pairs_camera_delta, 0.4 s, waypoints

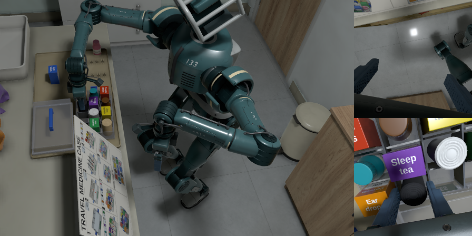R -400 -65 1470, -9 63 77, 17 77 -61, 44. L -51 118 1174, -9 63 77, 20 -75 63, 110. Base. Camera 2008, 9 -63 -77

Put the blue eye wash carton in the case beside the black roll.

R: position x=-16 y=-48 z=-23 rotation rx=-0.1 ry=-0.3 rz=-0.1 grip=+18 | L: position x=+0 y=+0 z=+0
